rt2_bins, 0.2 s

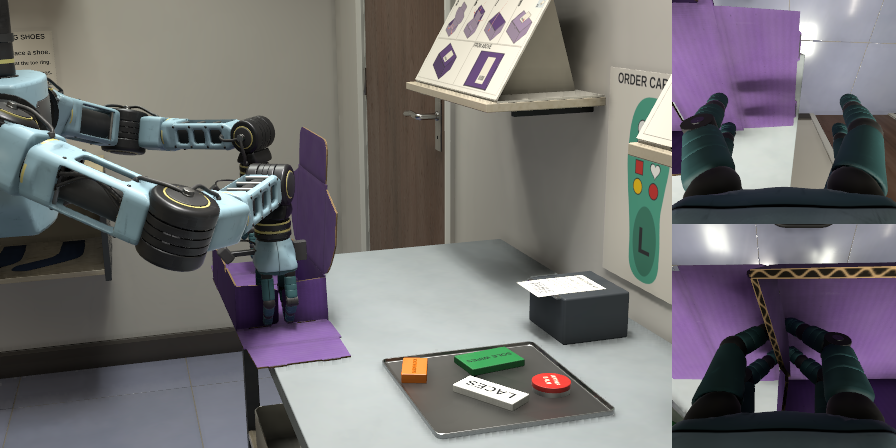R 472 -104 818, 1 0 -100, -1 100 0, 0, tips 18 -7 131, 19 7 130, -19 8 130, -19 -6 130. L 498 259 848, 0 5 -100, -1 100 5, 112, tips 19 66 131, 19 -66 131, -19 -66 131, -19 67 131. Base. Camera 241 -1521 1326, 22 94 -24, 97 -24 -3

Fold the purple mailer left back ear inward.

0 128 128 128 128 128 128 255 128 128 128 128 128 128 128 128 128 128 128 128 150 134 121 128 128 128 0 128 128 128 128 128 128 128 128 128 128 128 128 128 128 128
